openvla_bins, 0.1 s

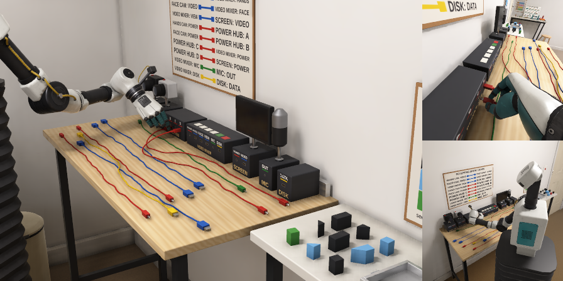R -157 -50 1956, 46 74 49, 47 27 -84, 2, tips 15 34 124, 16 56 126, 6 44 66, -10 42 58, -22 41 53. Base. Camera 600, -3 -95 -31

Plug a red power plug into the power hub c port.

129 128 129 127 127 128 0 128 128 128 128 128 128 128 128 128 128 128 128 128 128 128 128 128 128
